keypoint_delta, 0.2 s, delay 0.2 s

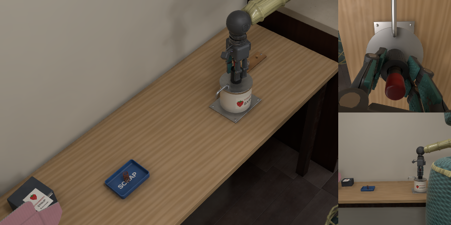R 166 1322 1433, 0 100 0, -48 0 88, 40. Base. Camera 1502, -5 73 68, 100 7 0

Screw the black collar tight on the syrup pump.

R498502501455500505548501494 B500500500
